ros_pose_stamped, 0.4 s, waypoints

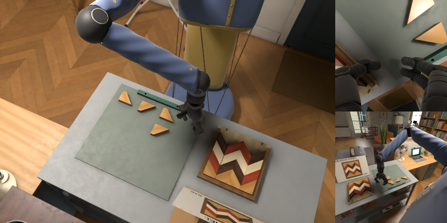R 613 -40 67, 1 1 -100, -80 -60 -1, 44, tips 0 -34 158, 15 32 160, -15 33 160. Camera 1303 -52 1411, -48 -7 -88, -18 98 2
pose: {position: {x: 0.6133, y: -0.0396, z: 0.0670}, orientation: {x: -0.894, y: 0.448, z: -0.004, w: 0.005}}
gripper: {position: 0.0442}
thumb: {thumb_x: 0.0000, thumb_y: -0.0343, thumb_z: 0.1584}
index: {index_x: 0.0152, index_y: 0.0321, index_z: 0.1603}
middle: {middle_x: -0.0152, middle_y: 0.0326, middle_z: 0.1605}

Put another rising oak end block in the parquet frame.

pose: {position: {x: 0.5903, y: -0.1067, z: 0.0673}, orientation: {x: -0.994, y: 0.109, z: -0.002, w: 0.003}}
gripper: {position: 0.0440}
thumb: {thumb_x: 0.0000, thumb_y: -0.0342, thumb_z: 0.1584}
index: {index_x: 0.0152, index_y: 0.0322, index_z: 0.1602}
middle: {middle_x: -0.0152, middle_y: 0.0322, middle_z: 0.1603}
